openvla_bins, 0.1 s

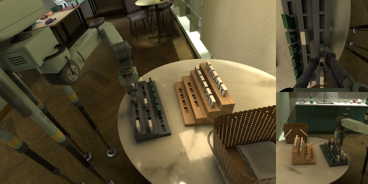R -21 14 764, 19 73 66, -98 21 5, 11. Base. Camera 1346, -19 -73 -65

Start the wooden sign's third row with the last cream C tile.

129 121 123 128 128 128 1 128 128 128
